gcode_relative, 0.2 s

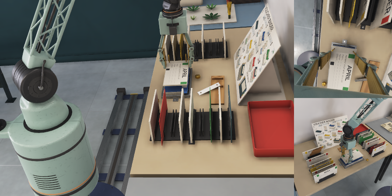R 431 -494 76, 0 1 -100, 2 -100 -1, 104. Camera -1107 -678 942, 81 19 -56, 13 -98 -13

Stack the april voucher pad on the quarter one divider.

G91 G1 X0.0 Y-0.2 Z-17.5 A0.0 B0.0 C0.0 S92.5
